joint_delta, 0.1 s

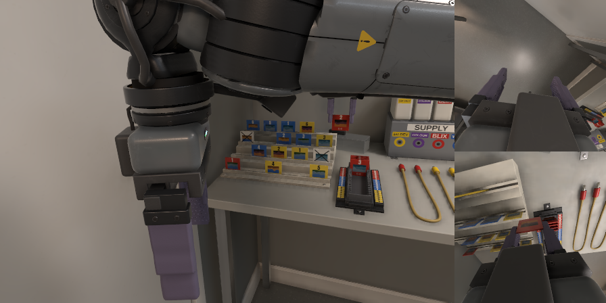R joints 57 97 -114 122 -37 -23 -146, 170 -465 161, 0 -1 -100, -93 36 0, 50. L joints 20 -5 1 85 -17 -106 17, 539 199 221, 0 0 -100, 0 -100 0, 94. Torso joints 786. Base. Camera 487 438 397, 4 -94 -34, -100 -2 -6

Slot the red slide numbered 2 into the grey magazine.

R470441484537528427555498 B500500500
